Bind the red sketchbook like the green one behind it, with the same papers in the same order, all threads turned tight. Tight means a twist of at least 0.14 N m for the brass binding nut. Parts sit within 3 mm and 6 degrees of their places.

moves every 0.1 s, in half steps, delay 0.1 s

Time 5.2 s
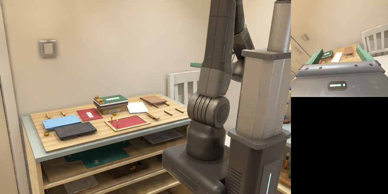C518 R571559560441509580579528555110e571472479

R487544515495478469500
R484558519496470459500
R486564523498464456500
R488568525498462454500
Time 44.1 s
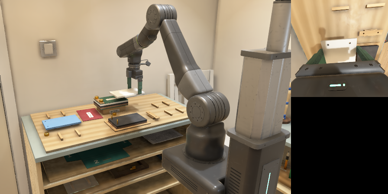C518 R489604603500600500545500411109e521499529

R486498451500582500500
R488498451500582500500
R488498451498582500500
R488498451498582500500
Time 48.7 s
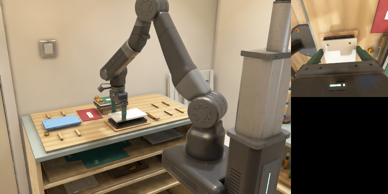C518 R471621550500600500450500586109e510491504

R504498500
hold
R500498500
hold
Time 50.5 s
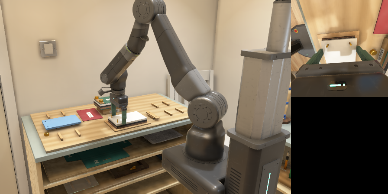C518 R471625550500600500450500586110e508493506

hold
R496496496
R489494491
R479490486
R473484484
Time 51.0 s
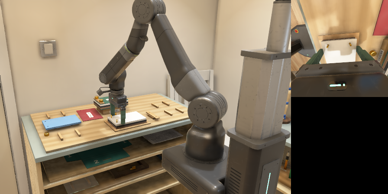C518 R469624548500600500450500586110e507493505

R468472481
R470460481500498500500
R477450490502482502500
R488444503504460504500
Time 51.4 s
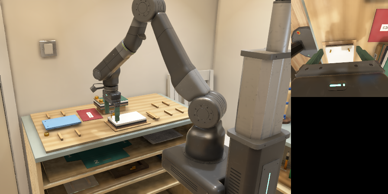C518 R462617545500600501445499584110e509491500

R489432511506434505500
R485424515509416507500
R483436514513406507500
R484458517515404507500
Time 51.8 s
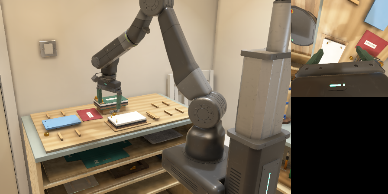C518 R459602548493600506408492539110e516485496

R482474516520404506500
R482484516524404504500
R483490514526404502500
R482494516528406501500
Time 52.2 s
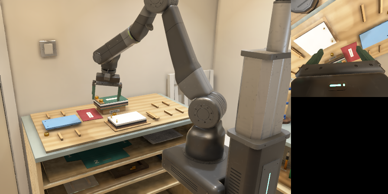C518 R455598551483598514406488467110e519484495

R482496516530406499500
R480498516530406497500
R482498516533408493500
R482498516535408489500
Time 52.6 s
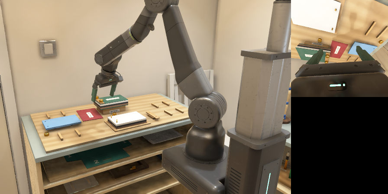C518 R450598555473594521450505414110e519484495

R482498516535406485500
R480498516534408483500
R482498516534408481500
R482500516534408479500
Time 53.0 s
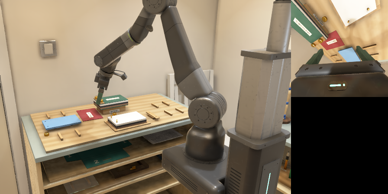C518 R446598559469592524518531407110e517485496

R482498516532408477500
R480498516532408475500
R482500516532408475500
R482500516530408475500
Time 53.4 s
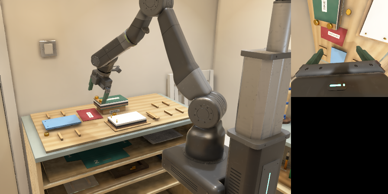C518 R441598562468592525577540451110e513488498

R482500518532408477500
R482506516532410477500
R485508515530418479500
R487508513528428482500
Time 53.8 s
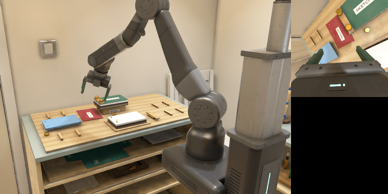C518 R437600566468591525594528518110e510490501

R491506509521448488500
R496504504515466493500
R498502500
R502500500502496500500
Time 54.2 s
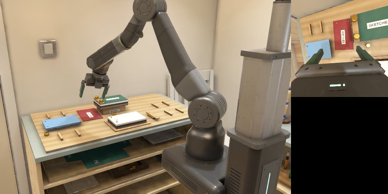C518 R435601568466590526587519546110e509492502

R502498500
hold
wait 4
R502512498496500496500
R502528500491500491500
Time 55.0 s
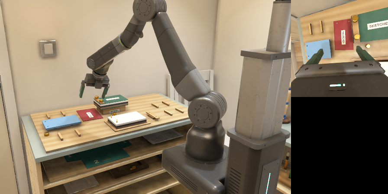C518 R435601568466590527587519546110e509492502

R502544500485500487500
R504552500481498484500
R502556498482498482500
R502556500482500480500
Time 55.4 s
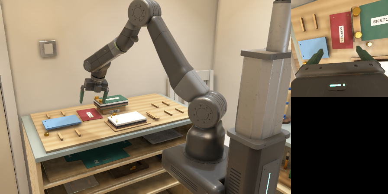C518 R435612568476596515588515545110e501500508

R504556500482500480500
R504556500482500482500
R502548498483500486500
R502540498487500489500
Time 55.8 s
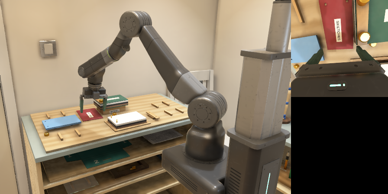C518 R435624568490600502590508544110e493510515

R502528500495500491500
R502520500501500494500
R502512498502500496500
R500506498
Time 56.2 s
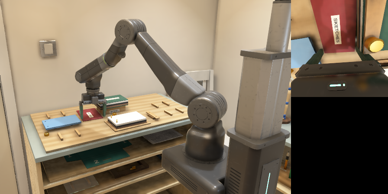C518 R435630568496600498590504543110e490515517

R498502498500500498500
R496500498
R496500496502502498500
R498502498502502496500
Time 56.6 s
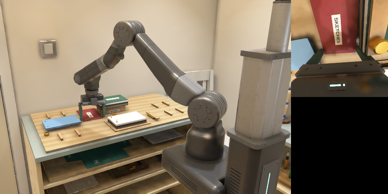C518 R434631567498600499590502543110e488516516

R500502498502502496500
hold
hold
hold
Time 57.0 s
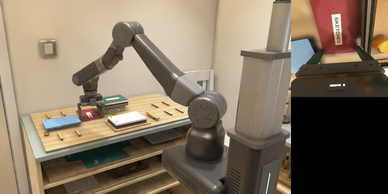C518 R434632567500600500591500542110e487517516

hold
hold
hold
R502500500500500500490
R502500500500500500490
R502500500500500500490
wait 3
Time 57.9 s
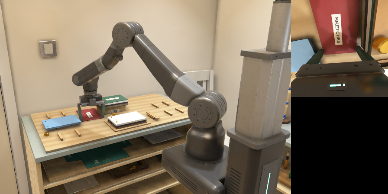C518 R434632567500600500591500542109e487517516

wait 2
R498496500
R494490501
R491484507
R493480509
R496474502
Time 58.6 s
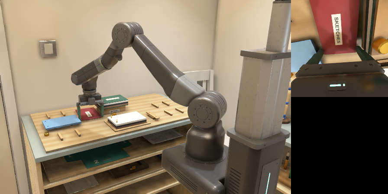C518 R432630568500600500591500542109e487517516

R497468492
R489464485
R481460484
R487456489
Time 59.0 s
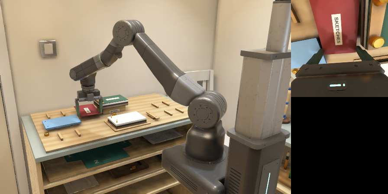C518 R431624567500600500591500542109e488515514

R498450496
R502444500
R502438500500502500500
R506418499500510500500
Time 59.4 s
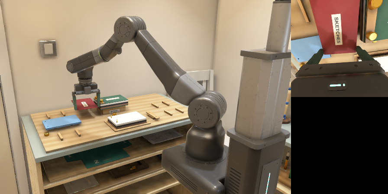C518 R429612566500600500591500542109e491510511

R512402499500524500500
R522416500500548500500
R532446501500570500500
R536470501500580500500
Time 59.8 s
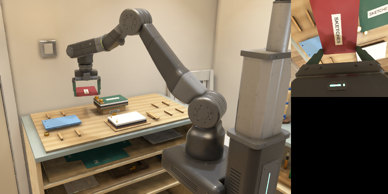C518 R432595566500600500599500517109e498502508

R536482501500582500500
R534492501500582500500
R536496501500582500500
R536498501500582500500
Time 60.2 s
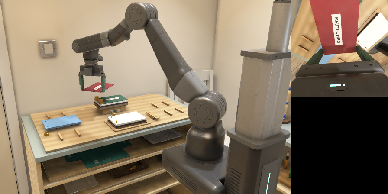C518 R439592566500600500590500456109e503498508

R536498501500582500500
R536498501500580498500
R536498501500580498500
R536498501502582500500
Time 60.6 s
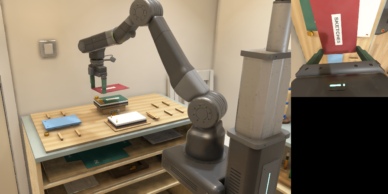C518 R446592567500600500549500413109e507495507

R536496501502582500500
R536498499500582500500
R534498499500582500500
R536498501500582500500
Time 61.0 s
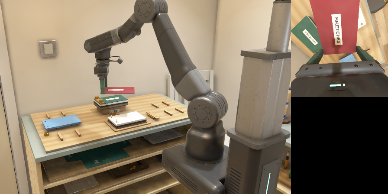C518 R454592567500600500489500401109e511492506

R536498501500582500500
R536498501500582500500
R534498499500582500500
R534498501500582500500
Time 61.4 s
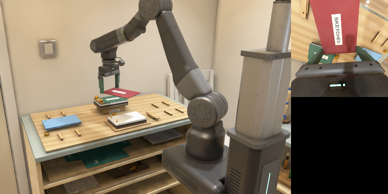C518 R461592568500600500433500426109e515489506

R536498501500582500500
R536498501500582500500
R536498499500582500500
R536498501500582500500
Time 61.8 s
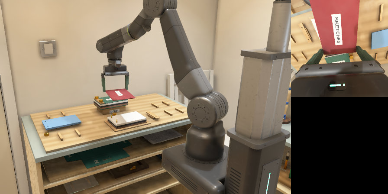C518 R468592568500600500402500478109e520487505

R534498501500582500500
R534502499500582500500
R534506501500582500500
R536512501500582500500
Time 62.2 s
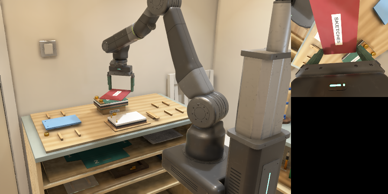C518 R475592568500600500408500539109e523485505

R534524501500580500500
R530548499500570500500
R522568500500554500500
R512580499500530500500
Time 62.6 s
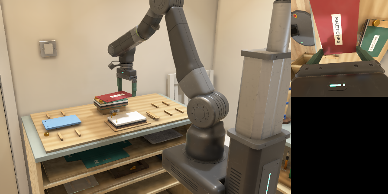C518 R482601569500600500443500582109e522487508

R506580499
R502564498
R502542498
R500518498
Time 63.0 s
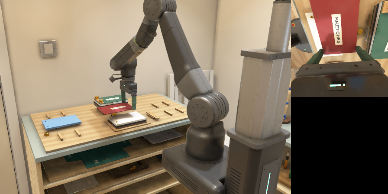C518 R483616569500600500450500586109e517492514

hold
hold
hold
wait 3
R519498494
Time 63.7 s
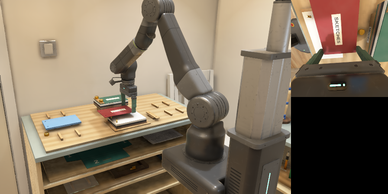C518 R483618569500600500449500586109e517492514

R537498487
R552498483
R556500481
R548500484
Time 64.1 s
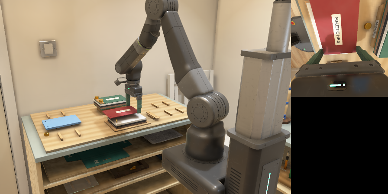C518 R492618566500600500449500586109e522489512

R535500487
R521502492
R508504497
R500508498
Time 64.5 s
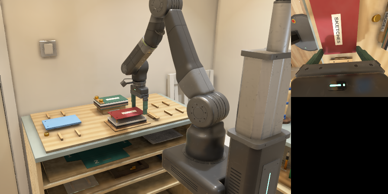C518 R497618564500600500449500586109e524488512

R500510498
R500512498
R502512498502502500500
R502510498
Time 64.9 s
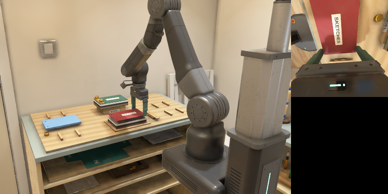C518 R497621564500600500450500587109e522489513

R502506498500500500500
hold
R502500498
hold
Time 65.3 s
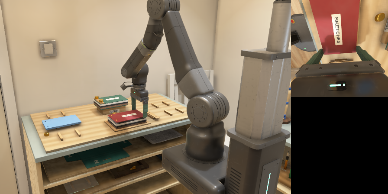C518 R497622564500600500450500587109e522490514

R502498500
R500498500
R498500500
R500502498
R502502498
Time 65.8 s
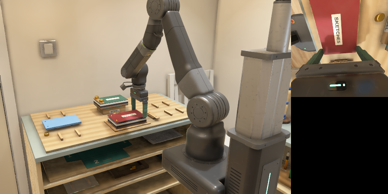C518 R497623564500600500450500587109e521490514

R502506498
R502508498
hold
R502500498
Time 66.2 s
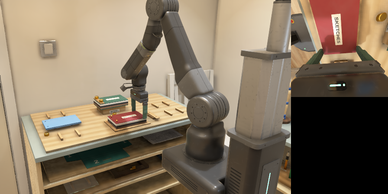C518 R497624564500600500450500587109e521491515

hold
hold
R500498500500500500510
hold
hold
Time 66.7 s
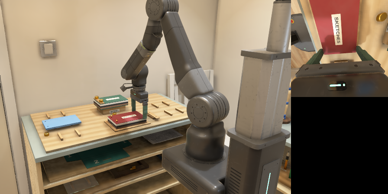C518 R497624565500600500450500587109e521491515

hold
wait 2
R510498503
R518494506
R523490510
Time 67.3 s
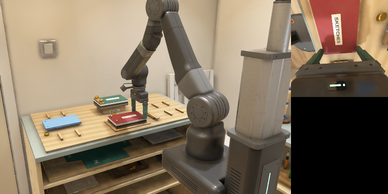C518 R497624565500600500450500587110e521491515

R529486515
R533474517
R535462517502496500500
R527458514506482503500
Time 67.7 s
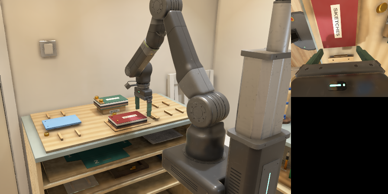C518 R504620568500600500450500586110e527488514

R515460509510464503500
R513466509516440501500
R515472511520420500500
R519480512524410498500
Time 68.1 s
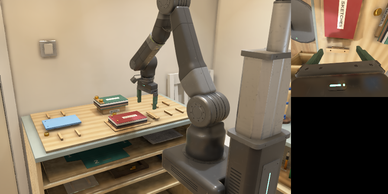C518 R508612571497600509423492564110e533483509

R519488512526408496500
R519496512529408493500
R519502514531410489500
R517504512529418487500
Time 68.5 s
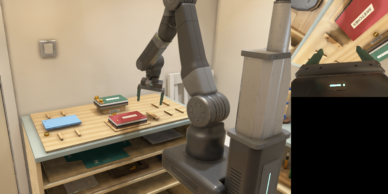C518 R512610574489596524401489499110e537481506

R515506511528430484500
R511510507521450488500
R508512503513470493500
R504506502506486497500
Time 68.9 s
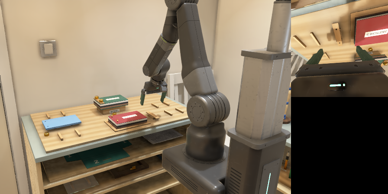C518 R514612576485593535410502456110e538481506

hold
hold
hold
hold
hold
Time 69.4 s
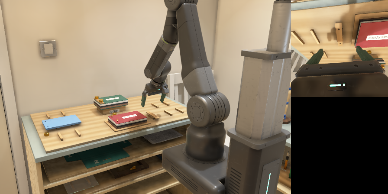C518 R515612577484592536413504450110e538481507

hold
R500512498496500500460
R500526498492500497460
R500538500488500497460
R500542500488498499500
R502542498488498499460
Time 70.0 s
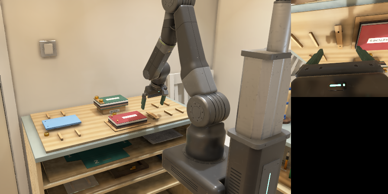C518 R514619577485594530413502450098e534485514

R500536498488500497460
R500526498492500497473
R500518500498500500500
R502514498
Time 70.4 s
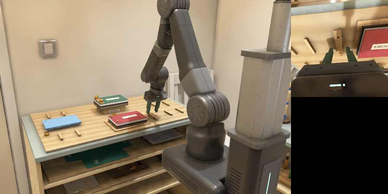C518 R514626577486596524414500449042e531489519

R502510498
hold
hold
hold
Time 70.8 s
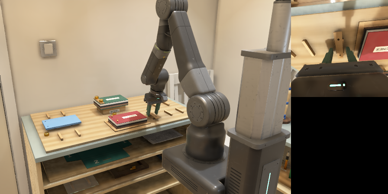C518 R514628577486596524414500450042e530490520

hold
hold
R500498498
hold
hold
R500500498500500500460
R500500498500500500460
R500498498500500500460
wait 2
R500500498502500500474
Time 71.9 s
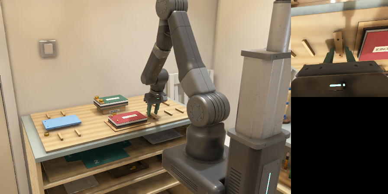C518 R514628577486596524414500450021e530490520

hold
R502500498500500500500
hold
hold
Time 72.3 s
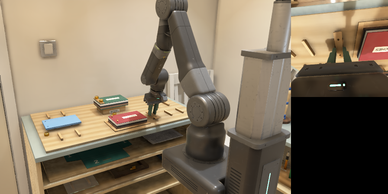C518 R514628576486596524414500449021e530490520

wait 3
R492480495
R483460490
R464442479
R445438465
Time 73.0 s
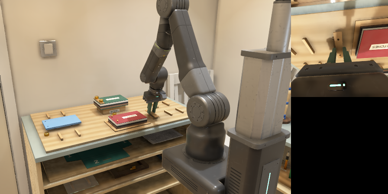C518 R512622575486596524414500450021e532486513

R426452455
R410474448
R403490443
R405496443
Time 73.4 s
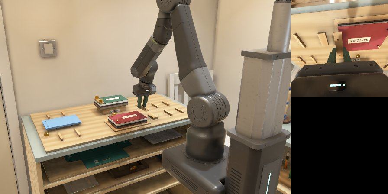C518 R495614565487596524414501450021e527483502

R416504450
R431510460
R452512472
R471510483
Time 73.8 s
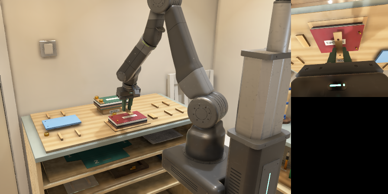C518 R478615555487596524414501450021e519485499

R489508491
hold
hold
R502498500
